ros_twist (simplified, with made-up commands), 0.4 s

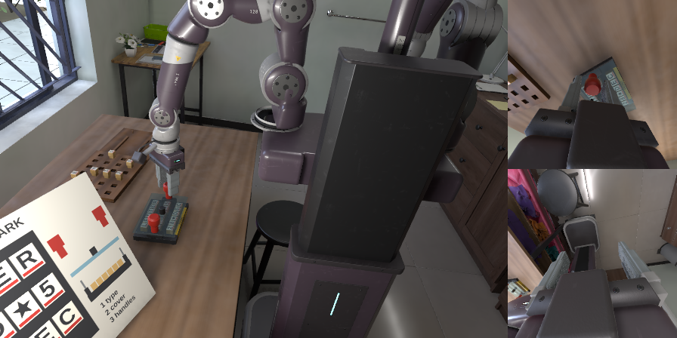R 306 -167 279, 0 0 -100, 0 -100 0, 94. L 25 460 76, 0 0 -100, -65 -76 0, 40. Base. Camera -739 223 661, 84 1 -54, 8 -99 10

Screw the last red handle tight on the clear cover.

right_twist: {linear: {x: 0.000, y: 0.001, z: 0.000}, angular: {x: 0.00, y: 0.00, z: 0.00}}
right_gripper: {position: 0.094}
left_twist: {linear: {x: 0.000, y: 0.002, z: 0.057}, angular: {x: 0.00, y: 0.00, z: 0.00}}
left_gripper: {position: 0.040}
cmd_vel: {linear: {x: 0.000, y: 0.000}, angular: {z: 0.000}}
